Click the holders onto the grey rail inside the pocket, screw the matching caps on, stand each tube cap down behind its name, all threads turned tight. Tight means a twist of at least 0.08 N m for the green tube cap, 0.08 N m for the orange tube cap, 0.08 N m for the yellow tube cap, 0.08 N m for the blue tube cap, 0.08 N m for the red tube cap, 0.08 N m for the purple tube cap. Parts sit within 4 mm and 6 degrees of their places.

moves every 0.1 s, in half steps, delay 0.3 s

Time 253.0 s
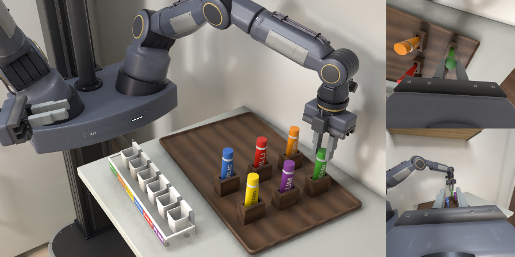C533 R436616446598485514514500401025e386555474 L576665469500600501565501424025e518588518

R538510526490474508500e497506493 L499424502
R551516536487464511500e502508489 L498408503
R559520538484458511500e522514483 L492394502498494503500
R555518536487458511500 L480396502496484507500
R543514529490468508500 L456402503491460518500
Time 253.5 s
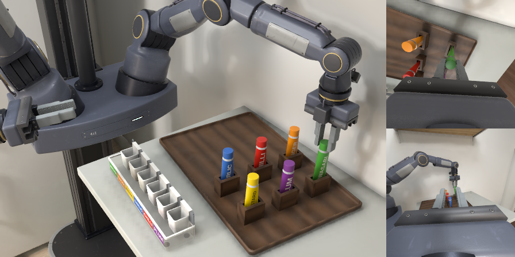C533 R440617448596488524524497403025e386556474 L576656469500600500565500424025e518585520

R525508520492480505500 L431410505490438529500
R508502510 L412430505490422539500e475446529
L399450504492412547500e468440534
L396470505500410554500e468446537
L398482506505412557500
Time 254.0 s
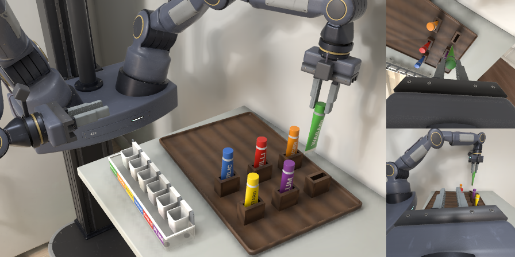C533 R453621456584500554553490416025e392559470 L568630469489599493583505444025e516576525

L399490504511416563500
L396494505518420567500
L399498504523424570500
L401500505527430571500
L402500508531436575500e482484517
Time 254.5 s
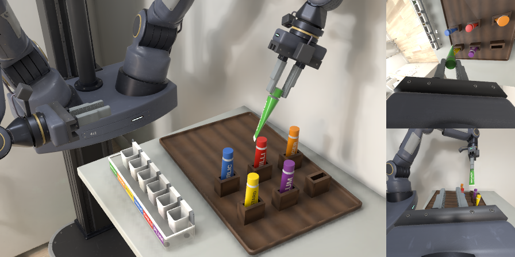C533 R453621456584500555554490417025e393559470 L542622470457586472586549517025e507561536

L402500508538440580500
L404498507543448580500
L403498506543454583500
L406498508545464584500
L405498510550470587500e498504487
